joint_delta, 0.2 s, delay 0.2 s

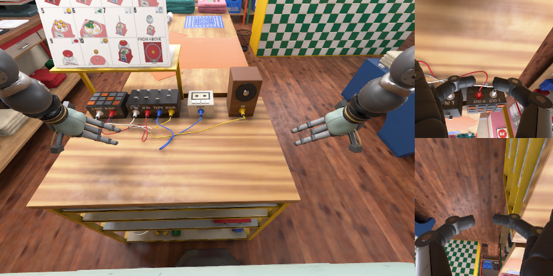R joints 135 70 -132 120 -76 -5 45, 503 -416 101, 31 -12 -94, 1 99 -12, 25, tips 0 -22 128, 23 102 129, 0 20 131, -23 102 129. L joints 125 69 -121 118 -78 -6 46, 517 402 103, 32 11 -94, -1 99 11, 24, tips 0 22 129, 23 -100 132, 0 -20 131, -23 -101 131. Torso joints 620. Base. Camera 131 -2 542, 64 -1 -77, -2 -100 0

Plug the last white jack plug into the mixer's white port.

R500499500500500500500500t500500500i500500500m500500500r500500500 L518533493520477492492501t500500500i500497497m500500500r500498499 B500500500
